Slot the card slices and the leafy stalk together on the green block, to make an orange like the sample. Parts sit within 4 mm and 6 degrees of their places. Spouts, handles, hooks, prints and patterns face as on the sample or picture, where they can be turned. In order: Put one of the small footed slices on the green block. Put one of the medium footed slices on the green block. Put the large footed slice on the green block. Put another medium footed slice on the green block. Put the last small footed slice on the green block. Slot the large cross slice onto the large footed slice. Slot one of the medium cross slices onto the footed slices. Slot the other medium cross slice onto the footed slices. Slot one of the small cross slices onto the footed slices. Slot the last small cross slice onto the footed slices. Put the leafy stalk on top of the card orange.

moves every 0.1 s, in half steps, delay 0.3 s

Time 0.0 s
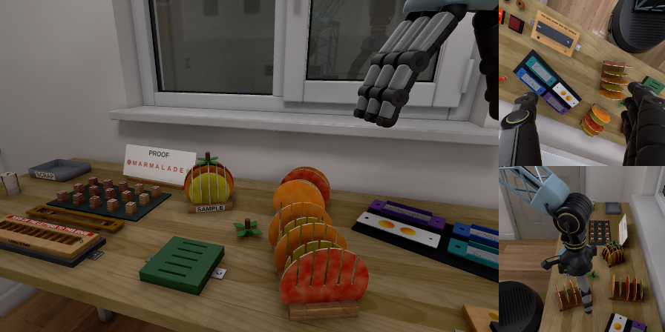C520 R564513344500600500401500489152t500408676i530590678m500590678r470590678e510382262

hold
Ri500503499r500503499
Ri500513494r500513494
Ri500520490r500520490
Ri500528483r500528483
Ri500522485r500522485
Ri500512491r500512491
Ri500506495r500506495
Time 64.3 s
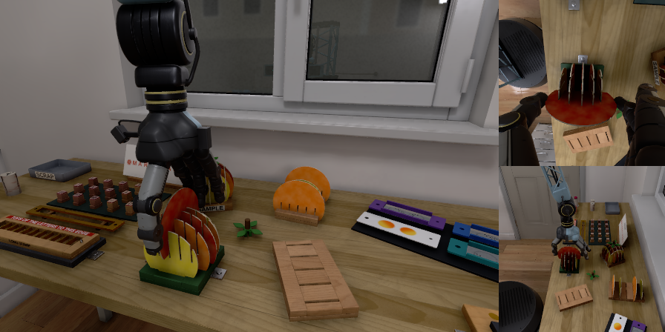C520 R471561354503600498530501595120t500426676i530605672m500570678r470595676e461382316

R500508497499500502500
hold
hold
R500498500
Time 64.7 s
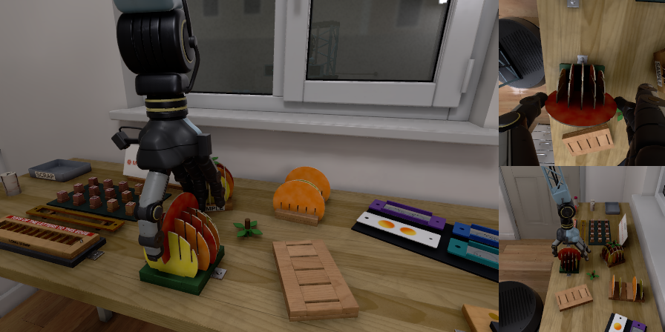C520 R472562354503600499530500595121t500426676i530605672m500570678r470595676e461384318

R500494500496500502500
R501494498
R501498498
R498504499
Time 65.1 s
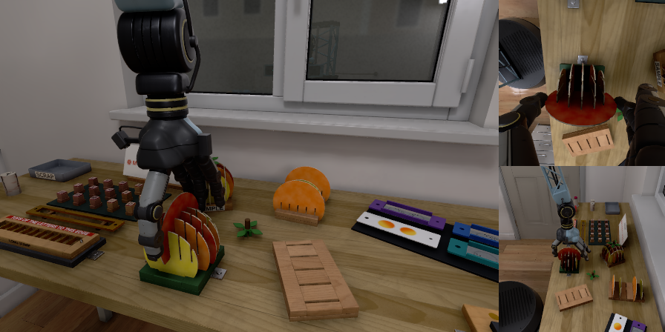C520 R471562354502600499530500595120t500426676i530605672m500570678r470595676e461384318

R498512499
hold
R500508500
hold
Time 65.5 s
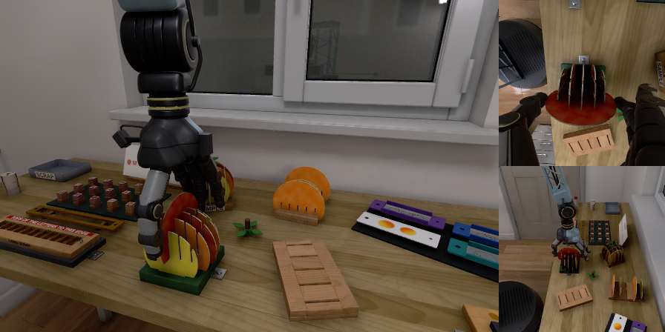C520 R471562354502600498530502595121t500426676i530605672m500570678r470595676e462384317

hold
R500500500
R500494500
R500494500
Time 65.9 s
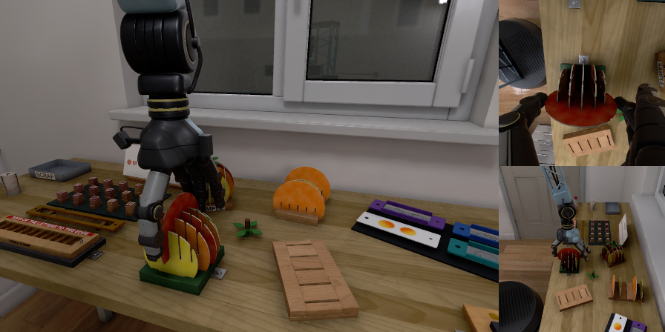C520 R472562354502600498530502595121t500426676i530605672m500570678r470595676e462384318

R500498500
R499506502
R500512500
R500510500
